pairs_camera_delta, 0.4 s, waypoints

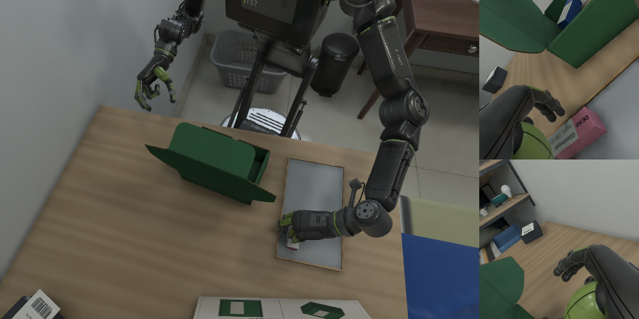R -233 -167 776, 33 94 5, -92 34 -19, 57, tips 15 11 124, 23 82 126, 6 83 125, -10 41 66, -22 39 60. L 160 202 745, -17 58 80, 96 27 0, 57, tips 15 -11 124, 24 -83 125, 6 -83 125, -10 -41 66, -21 -39 59. Base. Camera 798, 2 -46 -89

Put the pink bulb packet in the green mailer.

R: position x=+0 y=+1 z=+0 rotation rx=+0.0 ry=-0.5 rz=+0.4 grip=-1 thumb thumb_x=+0 thumb_y=+0 thumb_z=+1 index index_x=+0 index_y=+0 index_z=+0 middle middle_x=+0 middle_y=+0 middle_z=+0 little little_x=+0 little_y=+0 little_z=+0 | L: position x=-1 y=+9 z=+17 rotation rx=-0.1 ry=+0.0 rz=+0.0 grip=-1 thumb thumb_x=+0 thumb_y=-2 thumb_z=+0 index index_x=+0 index_y=+2 index_z=+0 middle middle_x=+0 middle_y=+2 middle_z=+0 ring ring_x=+0 ring_y=+0 ring_z=-1 little little_x=+1 little_y=+0 little_z=-1 | base forward=+0 left=+0 turn_left=+0.0
